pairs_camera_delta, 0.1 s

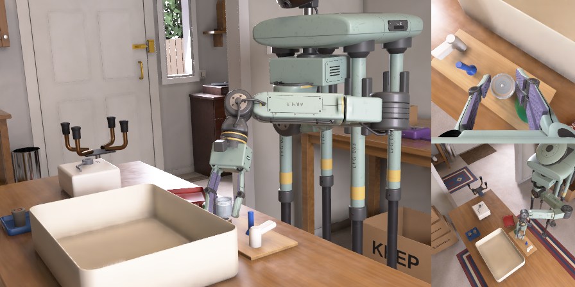R 17 146 1143, -15 95 -26, -92 -4 40, 49. Base. Camera 426, -5 -98 -20

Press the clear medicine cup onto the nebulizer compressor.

position x=-1 y=+0 z=+0 grip=-21 | base forward=+0 left=+0 turn_left=+0.0
